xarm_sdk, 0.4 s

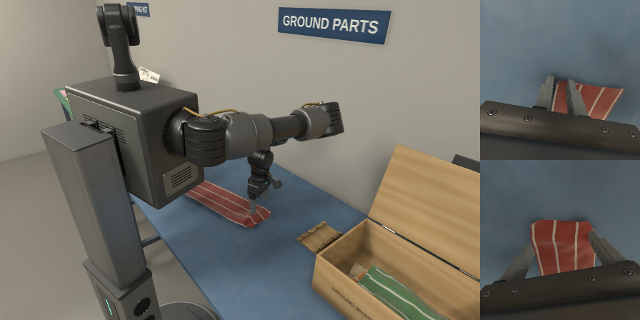R 393 -195 79, 0 0 -100, -99 -11 0, 92. L 317 211 16, 21 0 -98, 98 0 21, 22. Base. Camera -370 -711 803, 68 54 -49, 62 -79 -1
right.set_servo_cartesian([393.4, -195.3, 78.6, 180.0, 0.0, -83.6])
right.set_gripper_position(711)
left.set_servo_cartesian([317.2, 211.2, 16.3, 167.8, 0.1, 90.0])
left.set_gripper_position(169)
base.move(0.0, 0.0, 0.0)

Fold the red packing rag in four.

right.set_servo_cartesian([403.3, -178.1, 85.0, 179.9, -0.1, -71.0])
left.set_servo_cartesian([307.6, 211.9, 19.1, 176.1, 0.1, 90.0])
left.set_gripper_position(327)
base.move(-0.2, 0.0, 0.0)
